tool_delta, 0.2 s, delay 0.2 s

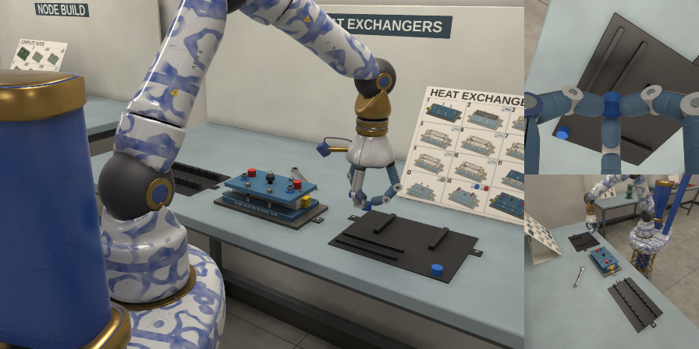R 208 398 882, 1 100 0, 60 -1 80, 15, tips 0 -16 132, 14 8 132, -13 7 132. Base. Camera 496, 0 35 94, 100 1 0

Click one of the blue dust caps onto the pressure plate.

R621512498500501500485t500506496i491494494m509495494 B500500500
